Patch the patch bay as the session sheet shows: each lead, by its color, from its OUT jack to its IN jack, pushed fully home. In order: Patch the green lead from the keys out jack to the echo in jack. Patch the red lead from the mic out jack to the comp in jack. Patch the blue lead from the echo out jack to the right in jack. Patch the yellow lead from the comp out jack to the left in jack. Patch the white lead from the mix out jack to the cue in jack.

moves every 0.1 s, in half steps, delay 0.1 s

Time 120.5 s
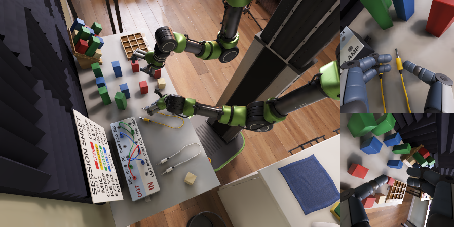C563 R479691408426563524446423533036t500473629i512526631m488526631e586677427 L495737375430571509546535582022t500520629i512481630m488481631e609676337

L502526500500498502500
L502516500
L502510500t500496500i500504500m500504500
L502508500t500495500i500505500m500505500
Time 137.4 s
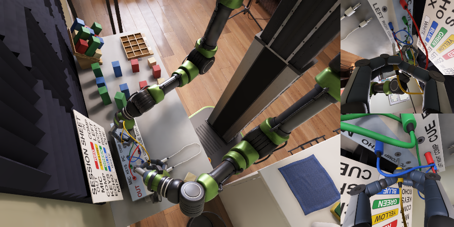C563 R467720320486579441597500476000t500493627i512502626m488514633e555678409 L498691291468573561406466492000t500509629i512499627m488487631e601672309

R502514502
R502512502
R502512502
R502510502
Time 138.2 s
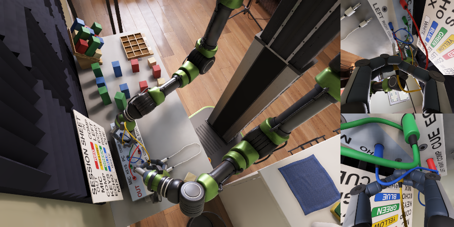C563 R467724320485580441597500476000t500493627i512501626m488514633e555678409 L498691291468573561406466492000t500509629i512499627m488487631e601672309

hold
Rm500485492
Rt500511493i500497498m500483490
Rt500513491i500495497m500481489
R500500502t500512492i500496498
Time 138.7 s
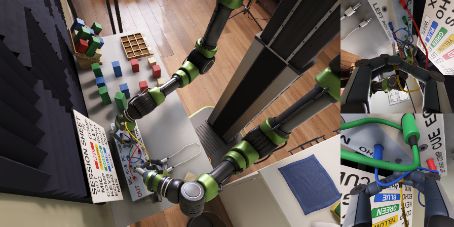C563 R467724320485580441597500476000t500494627i512501626m488514633e555678409 L498691291468573561406466492000t500509629i512499627m488487631e601672309

R500502502t500508495i500499500m500484492
R500506502t500507496m500485492
R500510502
R500516502t500508495m500484491
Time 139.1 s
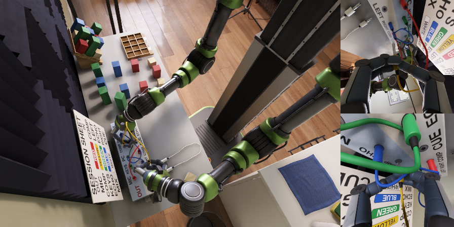C563 R467725320485579441597500476000t500494627i512501626m488515633e555678409 L498691291468573561406466492000t500509629i512499627m488487631e601671309

R500520502t500510493i500497498m500482490
R500522502t500512491i500495497m500480488
R500522502t500514489i500493496m500479487
R500526504t500515489i500492496m500477486
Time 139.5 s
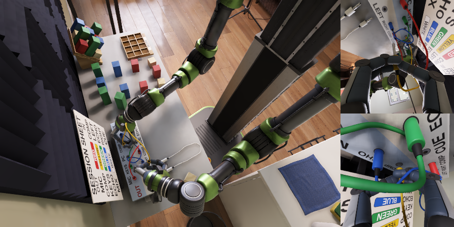C563 R467727320485579441597500476000t500495625i512500626m488514633e554678409 L498691291468573561406466492000t500509629i512499627m488487631e601671309

R500530504t500516487i500492495m500476485
R502530504t500516488
R502528504
R502524504
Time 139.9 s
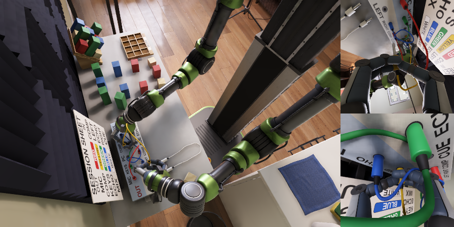C563 R466730320485579441597500476000t500496624i512499625m488515633e554678408 L498691291468573561406466492000t500509629i512499627m488487631e601671309

hold
hold
hold
hold
hold
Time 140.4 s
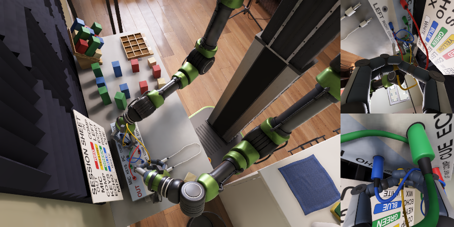C563 R466730320485579440597500476000t500496623i512499624m488515633e554678408 L498691291468573561406466492000t500509629i512499627m488487631e601671309

hold
R504508506
R504500506t500514491i500494497m500477486
R504498506t500508495i500499500m500482489
Rt500495502i500511504m500494495
Rt500485505i500517505m500503497 L502496502
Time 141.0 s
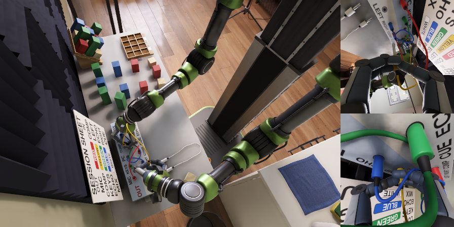C563 R466730320485579441597500476000t500496624i512500625m488515633e554678408 L498691291468573561406466492000t500509629i512499627m488487631e601672309

Rt500484505i500519505m500504497
Rt500487504i500520506m500504497
Rt500495502i500516505
Ri500511503
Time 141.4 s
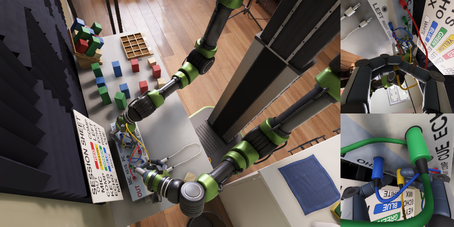C563 R467730320485580441597500476023t500480629i512519630m488520631e554678409 L498691291468573561406466492000t500509629i512499627m488487631e601671309

Rt500499500i500509501m500502499
R504490506i500505500
R509478511i500502500m500501501
R515460519i500499500m500500501 L504504498502498500500
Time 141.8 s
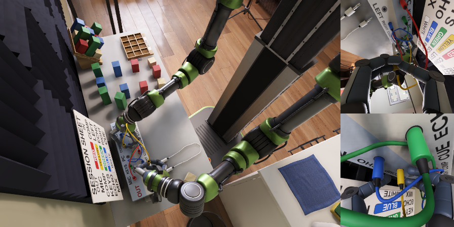C563 R467730320485580441597500476029t500479630i512528632m488521630e554678409 L498691291468573561406466492000t500509629i512499627m488487631e601671309

R520444525i500498500 L504512492504498498500
R518420527i500497499m500499500 L505524486508496496500
R512396527t500499500i500497499m500501500 L507532482510494493500
R510382525i500497499m500501500 L509538479510494491500
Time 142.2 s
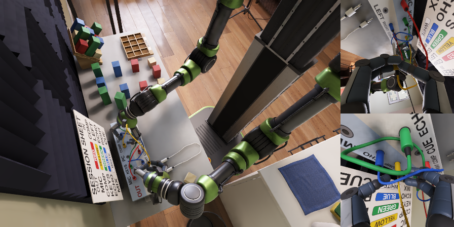C563 R469720324485579441597500476028t500478630i512526631m488521630e558679413 L498693290468572562406467490000t500509629i512499627m488487631e601671308

R508376526t500499500i500497499 L509542479510494491500
R512378535 L507542484510494493500
R517386543 L503546488512494493500
R513412543500500500500i500499500 L490562501511492491500
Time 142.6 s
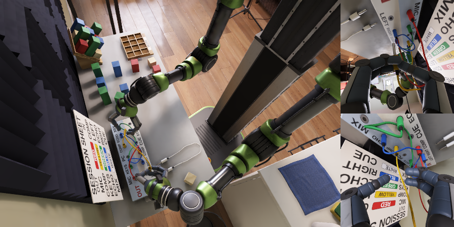C563 R470699329485579441597501476028t500477630i512523630m488522631e559679413 L499700286469569565405472484000t500509629i512499627m488487631e601671306

R506440534 L475580510511492491500
R497470520 L473582516510494493500
R495490510 L479570513t500494497i500502498m500517487
R494500504 L490550507t500491496i500504498m500518486
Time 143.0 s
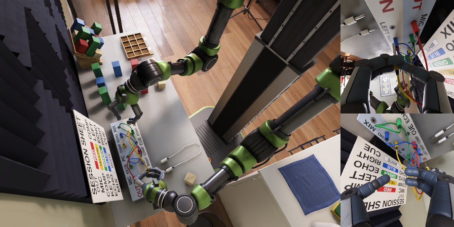C563 R471690334485579441597501476028t500477630i512522630m488522631e558679414 L496712288470566569405478479000t500509629i512499627m488487631e597669305

R496502502 L498536504t500492496i500503498
Lt500495498i500501499m500516488
L504508502498500500500
hold
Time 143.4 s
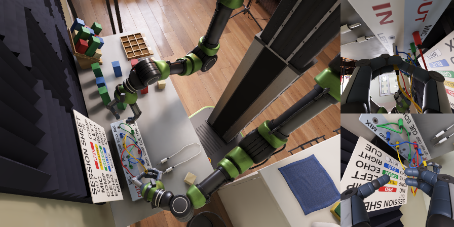C563 R470690335485580441597501476028t500477630i512522630m488522631e558679414 L495718288470566569405478479000t500509629i512500627m488487631e596668305

R500500500
Lt500493497i500502499
hold
hold
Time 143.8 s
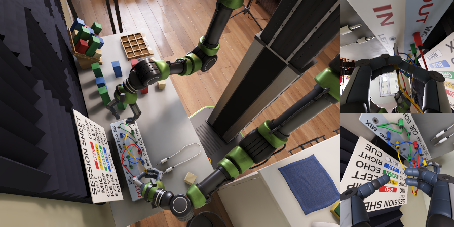C563 R470690334485579441597501476028t500477630i512522630m488522631e558679413 L495719288470566569405478479000t500509630i512500627m488488630e596668305

hold
L502500500500500498500
L502504500502500496500
L504508500502500494500
L504510502502500492500
L504512502
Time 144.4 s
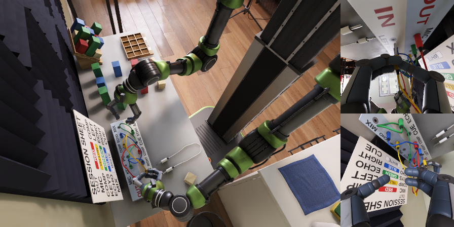C563 R470690334485579441597501476028t500477630i512522630m488522631e558679413 L495720288472566569404481479000t500509630i512500627m488488630e596668304

L504512502
L504514502
L502512502
L502512502
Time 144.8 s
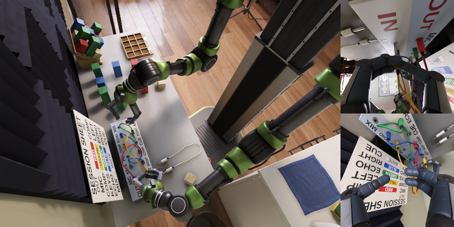C563 R470690334485579441597501476028t500477630i512522630m488522631e558679413 L495722288473567569404483479000t500509630i512500627m488488630e595667304

L502510502
L502508500
Lt500492496m500515491
L502502500
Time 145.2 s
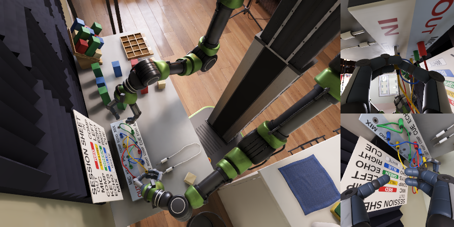C563 R470690334485579441597501476028t500477630i512522630m488522631e558679413 L495724288473567569404483479000t500509630i512500627m488488630e595667303

hold
hold
hold
hold
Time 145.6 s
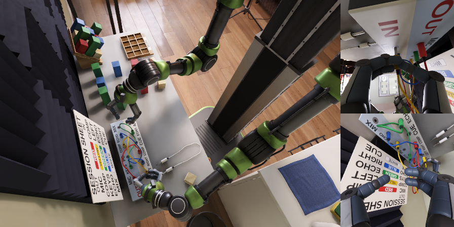C563 R470690334485579441597501476028t500477630i512522630m488522631e558679413 L496724288473567569404483479000t500509630i512500627m488488630e595667303

Lt500489492m500511495
L500502502
L500504502
L500508502
L500514500
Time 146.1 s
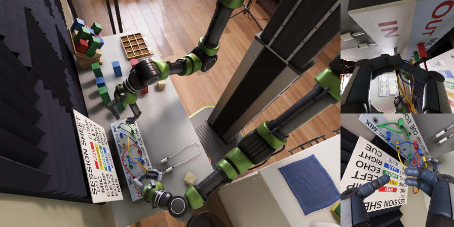C563 R470690334485579441597501476028t500477630i512522630m488522631e558679413 L495725288473567569404483479000t500508629i512500627m488487632e594667303

L500518500t500488491i500503498m500514493
L500520502t500486489i500505496m500516491
L500520502t500484488i500506496m500518490
L502524502t500482486i500508495m500520488
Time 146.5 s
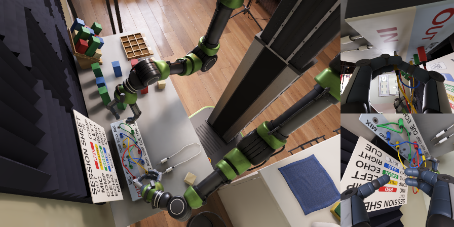C563 R470690334485579441597501476028t500477630i512522630m488522631e558679413 L495727288473567569404483479000t500508628i512501627m488486632e593666302

L502526502t500481484i500509494m500522486
L502526504t500480484m500523486
L500524504
L502520504t500481484
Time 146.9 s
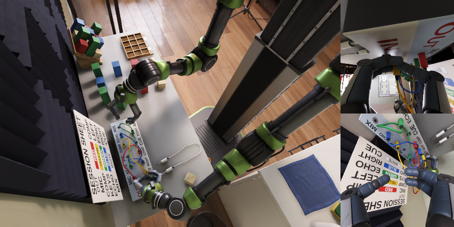C563 R470690334485579441597501476028t500477630i512522630m488522631e558679413 L495730288473567570404483479000t500507627i512502626m488485633e592665301

L502522504
hold
hold
hold
